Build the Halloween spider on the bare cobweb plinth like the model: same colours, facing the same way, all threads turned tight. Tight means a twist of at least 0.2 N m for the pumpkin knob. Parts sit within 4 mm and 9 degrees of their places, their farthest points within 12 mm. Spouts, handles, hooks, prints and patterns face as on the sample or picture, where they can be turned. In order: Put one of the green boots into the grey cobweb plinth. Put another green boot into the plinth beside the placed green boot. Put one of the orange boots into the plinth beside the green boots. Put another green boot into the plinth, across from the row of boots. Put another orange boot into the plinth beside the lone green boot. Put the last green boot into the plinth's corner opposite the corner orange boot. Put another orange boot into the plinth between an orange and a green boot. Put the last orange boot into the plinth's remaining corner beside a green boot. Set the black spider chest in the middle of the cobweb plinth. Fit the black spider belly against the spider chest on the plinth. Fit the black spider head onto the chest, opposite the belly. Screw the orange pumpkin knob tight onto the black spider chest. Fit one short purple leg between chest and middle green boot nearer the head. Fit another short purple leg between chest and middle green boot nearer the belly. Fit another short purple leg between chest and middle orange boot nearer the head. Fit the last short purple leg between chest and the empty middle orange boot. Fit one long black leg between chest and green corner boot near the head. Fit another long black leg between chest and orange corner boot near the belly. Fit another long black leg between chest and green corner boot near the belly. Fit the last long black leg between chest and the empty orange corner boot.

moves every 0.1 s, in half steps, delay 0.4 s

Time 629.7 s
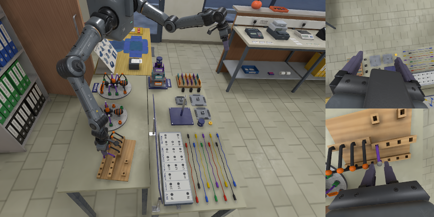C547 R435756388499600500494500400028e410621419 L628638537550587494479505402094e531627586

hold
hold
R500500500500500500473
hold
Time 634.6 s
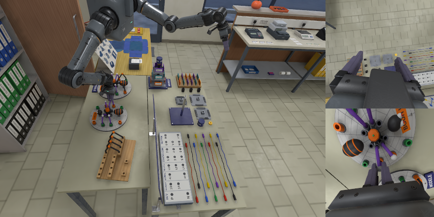C547 R420754503500600500402500521015e398646433 L628638537550587494479505402094e531628586

R500510500
R500510500
R500510500
R500512500
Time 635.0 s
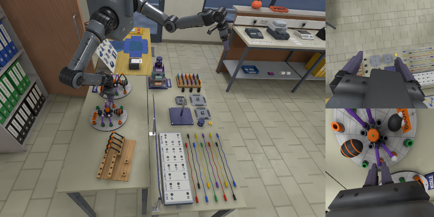C547 R420756503500600500402500521015e398647434 L628638537550587494479505402094e531627586

R500512500
R500512500
R500512500
R500512500
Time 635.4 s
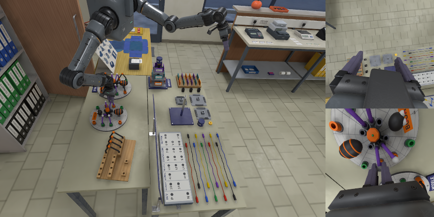C547 R420758503500600500402500521015e398648434 L628638537550587494479505402094e531627586

R500518500
R500520500
hold
hold
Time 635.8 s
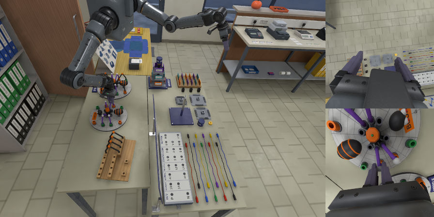C547 R420760503500600500402500521015e398649435 L628638537550587494479505402094e531627586

hold
R500510500500500500513
R500502500
hold
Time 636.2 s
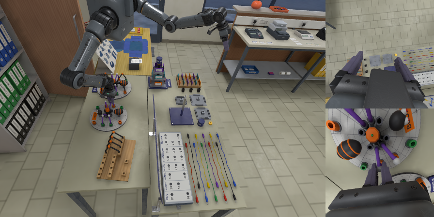C547 R420761503500600500402500521015e398650435 L628638537550587494479505402094e531628586

hold
hold
R500500500
hold
hold
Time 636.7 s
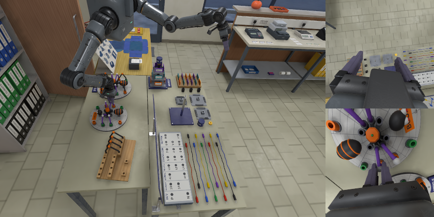C547 R420761503500600500402500521015e398650435 L628638537550587494479505402094e532628586

hold
R500488500
R501476498
R500466494500496500500
R503460486498492499500
R506464464498482499500
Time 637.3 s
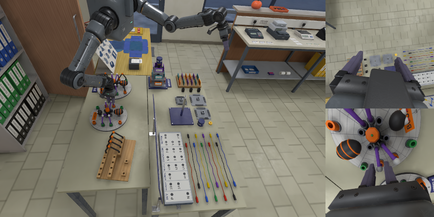C547 R420761503500600500402500521028e398650435 L628638537550587494479505402094e531627586

R511472438500470500500
R516478412500458500500
R519480397500452500500
R518484390502450501500
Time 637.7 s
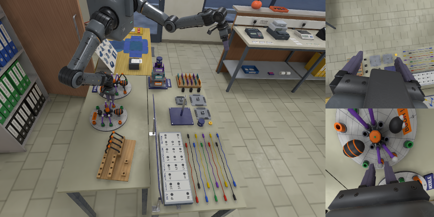C547 R420753501500600500402500518028e398645432 L628638537550587494479505402094e531627586

R518488388502448501500
R519490386500446500500
R521490386500448500500
R519494386500448500500
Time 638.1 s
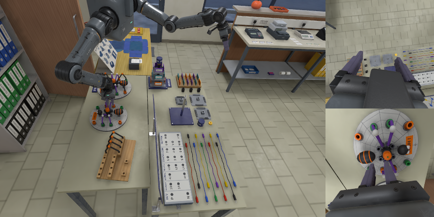C547 R424748483500600500401500488028e404629422 L628638537550587494479505402094e531628586

R521496386500448500500
R519496386500448500500
R521498385500448500500
R519500386500448500500
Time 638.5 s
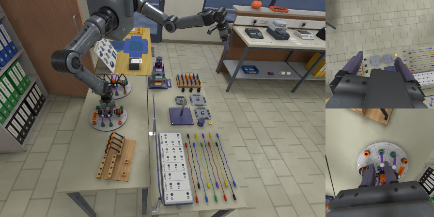C547 R428745458500600500414500449028e408612418 L628638537550587494479505402094e531628586

R518502388498448499500
R519504390498450499500
R518508400500452500500
R514512418500460500500
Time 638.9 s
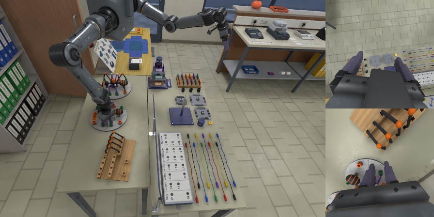C547 R432745432500600501441500419028e410604417 L628638537550587494479505402094e531628586

R509516438500470500500
R507516462500480500500
R505514480498488499500
R500510494
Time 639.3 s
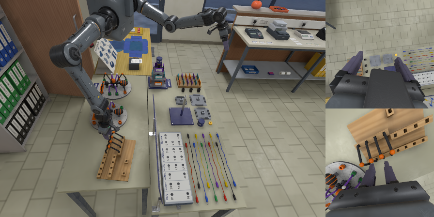C547 R436746408500600500476500403028e410605417 L628638537550587494479505402094e531628586

hold
hold
R501508498
R503516499
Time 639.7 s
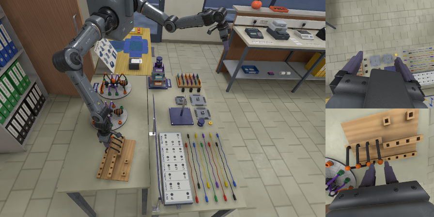C547 R438749398500600500493500400028e410611417 L628638537550587494479505402094e531627586

R504526501
R502532501
R500528500
R501520498500498500500
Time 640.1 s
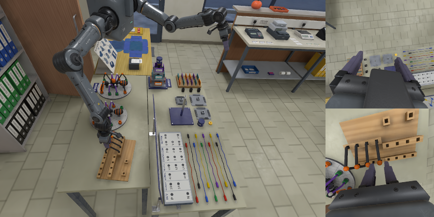C547 R438750398500600500493500400028e410613417 L628638537550587494479505402094e531627586

R501510498
hold
hold
R499500502500500500472
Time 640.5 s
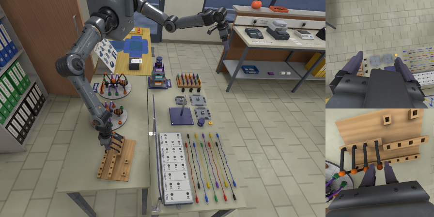C547 R438756398500600500493500400028e410619418 L628638537550587494479505402094e531627586

hold
hold
hold
hold
hold
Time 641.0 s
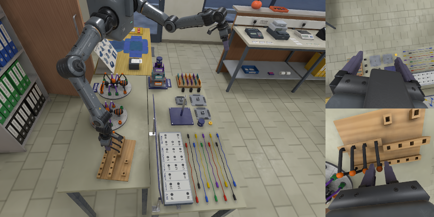C547 R438757398500600500494500400028e410621419 L628638537550587494479505402094e531627586

hold
hold
R500490500
R500478500
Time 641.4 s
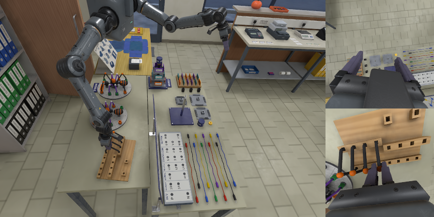C547 R438757398500600500494500400015e410621419 L628638537550587494479505402094e531627586

R500468500
R499462502500502500500
R495452513500504500500
R488442528500508500500
R475438553502510501500
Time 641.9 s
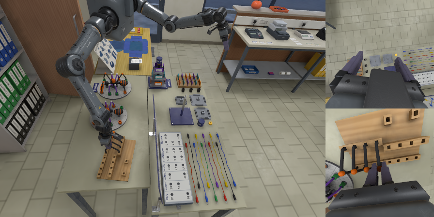C547 R438755398500600500494500400015e410618418 L628638537550587494479505402094e531627586

R467438577502512501500
R460444596500516500500
R457454604500516500500
R453466609502516501500
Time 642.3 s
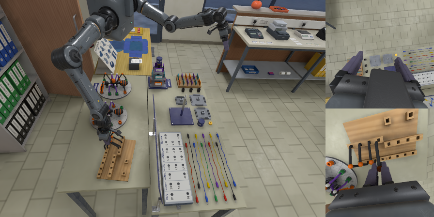C547 R437744401500600499491499400015e410605417 L628638537550587494479505402094e531627586

R453474611502516501500
R452480612500514500500
R451486614500514500500
R451496614501516498500
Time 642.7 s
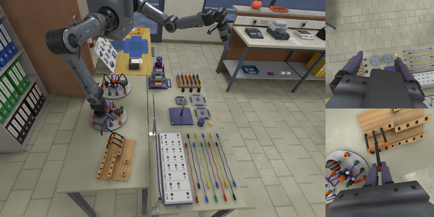C547 R429732421500600499480499402015e412588418 L628638537550587494479505402094e531628586

R451502614501516498500
R451508614502516501500
R452516612502516501500
R453526611500514500500
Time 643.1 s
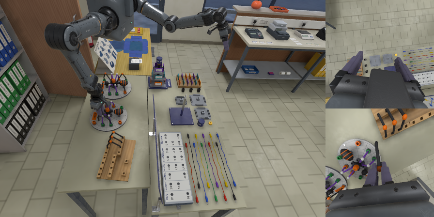C547 R418727446499600500468499405015e412586418 L628638537550587494479505402094e531627586

R453536609500514500500
R459546598500514500500
R466556579498514499500
R478562550498510499500e478588539
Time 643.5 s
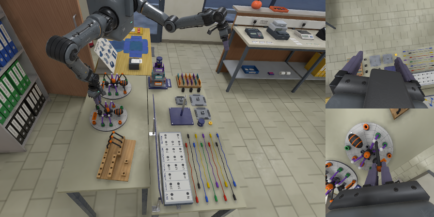C547 R407729471500600500456500410015e407602417 L628638537550587494479505402094e531627586

R491560525500506500500
R500544506500504500500
R500526500
R501512498
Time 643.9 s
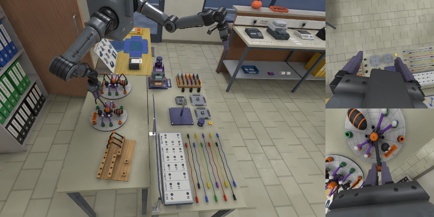C547 R398739493500600500447500415015e396630425 L628638537550587494479505402094e531627586

hold
hold
hold
R498502499
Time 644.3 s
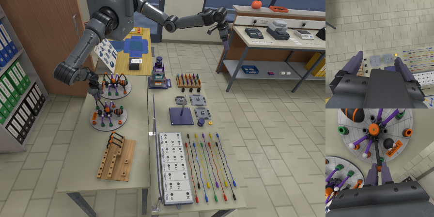C547 R397749496500600500444500417015e396638429 L628638537550587494479505402094e531627586

R497504501
R499506502
R500510500
R500512500
R500510500
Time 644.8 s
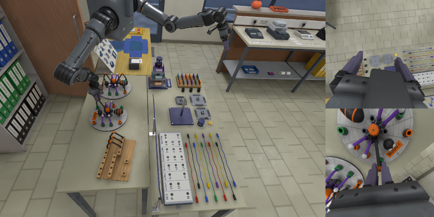C547 R397750496500600500444500417015e396638429 L628638537550587494479505402094e531627586

R500510500
R500510500
R500510500
R500512500
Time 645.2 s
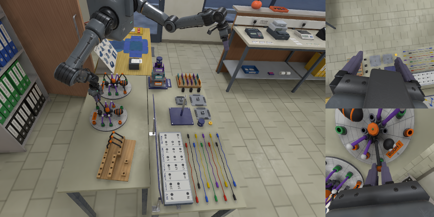C547 R396752496500600500444500417015e396640430 L628638537550587494479505402094e531627586

R500512500
R500512500
R500514500
R500514500
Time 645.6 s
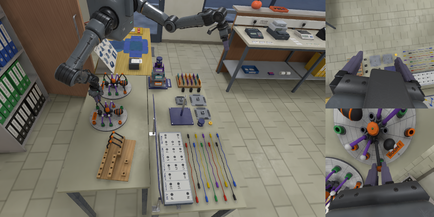C547 R396753496500600500444500417015e396641431 L628638537550587494479505402094e531627586

R500514500
R500516500
R500518500
hold
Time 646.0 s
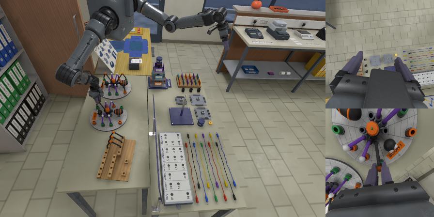C547 R397756496500600500444500417015e396642431 L628638537550587494479505402094e531627586

hold
hold
R502508501500500500513
R502502501
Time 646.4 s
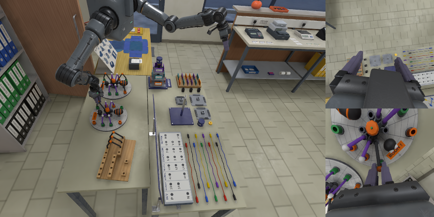C547 R396756496500600500444500417015e396642431 L628638537550587494479505402094e531627586

R500500500
hold
hold
hold
hold
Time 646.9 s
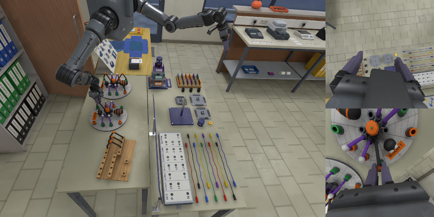C547 R396756496500600500444500417015e396642431 L628638537550587494479505402094e531628586

hold
R502490501
R503476499
R502466494500504500500
R503462491500510500500
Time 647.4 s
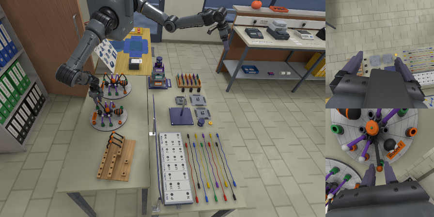C547 R396756496500600500444500417028e396642431 L628638537550587494479505402094e531627586

R510468478500520500500
R517478464500532500500
R524484449500542500500
R527486442500550500500
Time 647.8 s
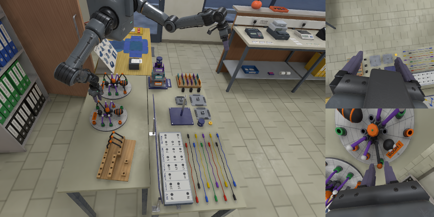C547 R397750496500600500442500418028e396639430 L628638537550587494479505402094e531627586

R529488436500552500500
R531492437500554500500
R531494435500554500500
R531494435500554500500
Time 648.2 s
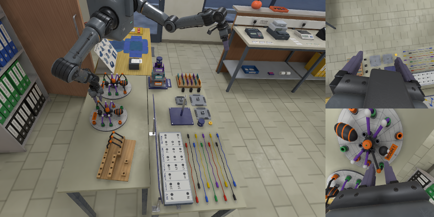C547 R401745487500600500422500437028e399629424 L628638537550587494479505402094e531627586

R529496434500554500500
R529498434500554500500
R531498437500554500500
R531498435500556500500
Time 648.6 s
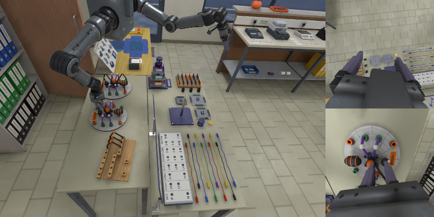C547 R408743472500600500404500474028e404617420 L628638537550587494479505402094e531627586

R531500435500556500500
R529500434499554502500
R531500437500554500500
R531500435500554500500
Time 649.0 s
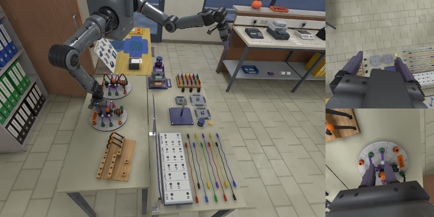C547 R415743457500600500401500515028e407608418 L628638537550587494479505402094e531627586

R531502437500554500500
R531502437500554500500
R529504434500554500500
R531504435500554500500
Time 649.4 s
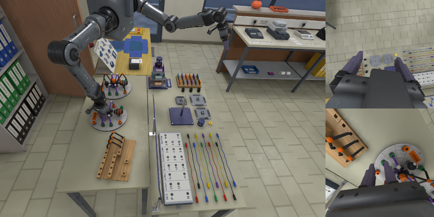C547 R422743443500600500416500555028e408602417 L628638537550587494479505402094e531627586

R531506437500554500500
R531508437500552500500
R528510438500550500500
R529512442500548500500
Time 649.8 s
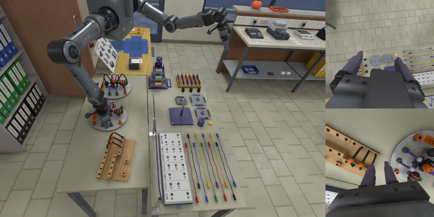C547 R428743428500600500446500584028e409601417 L628638537550587494479505402094e531627586

R522514455500540500500
R518514466500532500500
R510514478499522502500
R504514489497512501500
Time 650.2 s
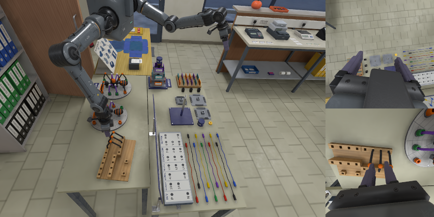C547 R435745414500600500483500598028e409604417 L628638537550587494479505402094e531627586

R501508496498506499500
R500502500
hold
hold
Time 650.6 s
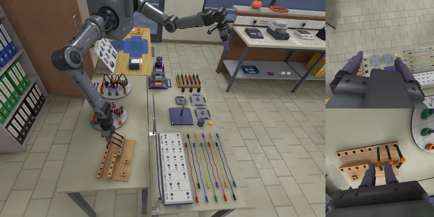C547 R438749407499600500505500600028e410609417 L628638537550587494479505402094e531627586

R503508499
R503516499
R504526501
R502532501
R502530501
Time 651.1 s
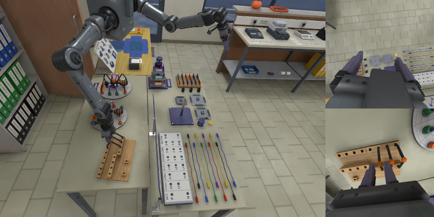C547 R438749407500600500506500600028e410610417 L628638537550587494479505402094e531627586

R500520500
R500510500
hold
hold
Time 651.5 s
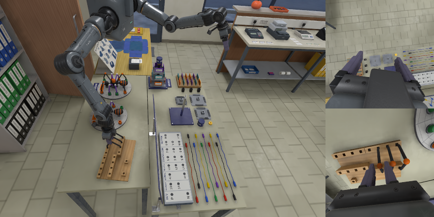C547 R439755407500600500506500600028e411616418 L628638537550587494479505402094e531627586

hold
R500498500500500500472
hold
hold
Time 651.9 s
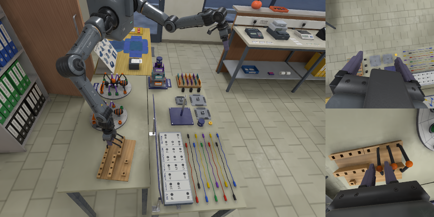C547 R439757407500600500506500600028e411619418 L628638537550587494479505402094e531627586

hold
hold
hold
hold
hold
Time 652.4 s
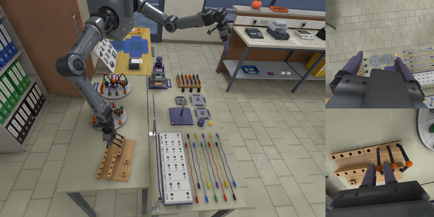C547 R439757407500600500506500600018e411618418 L628638537550587494479505402094e531627586

R500490500
R500480500
R499470497500498500500
R500466500500496500500
R501466503500488500500
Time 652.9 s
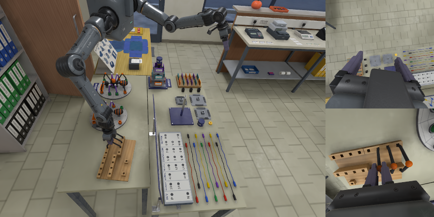C547 R439757407500600500506500600015e411618418 L628638537550587494479505402094e531627586

R500464506502476501500
R497458514502464501500
R498456523500454500500
R497458533500448500500
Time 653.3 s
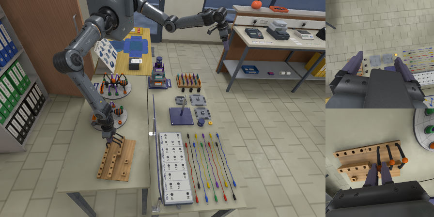C547 R439750407500600499504501600015e410612417 L628638537550587494479505402094e531627586

R498460542500446500500
R497462545500446500500
R497468550502444501500
R496474554502444501500
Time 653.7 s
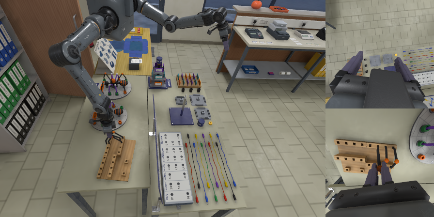C547 R439741411500600500473500596015e410603417 L628638537550587494479505402094e531627586

R497480556500446500500
R497484556500446500500
R497488558500446500500
R496494560500444500500
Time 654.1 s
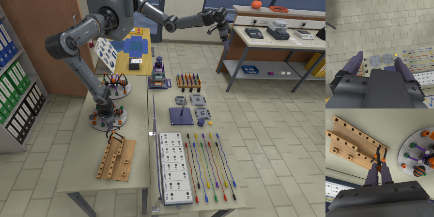C547 R438733422500600500435500576015e410594417 L628638537550587494479505402094e531627586

R496498560502444501500
R496502560502446501500
R498506559501446498500
R498512559501444498500
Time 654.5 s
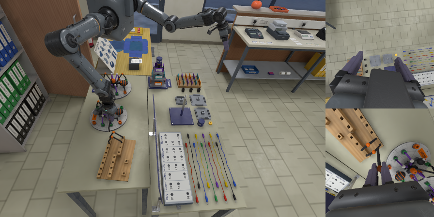C547 R437730435500600499410500543015e410591418 L628638537550587494479505402094e531627586

R497516558500444500500
R497522556500446500500
R496526554500446500500
R495530549500444500500
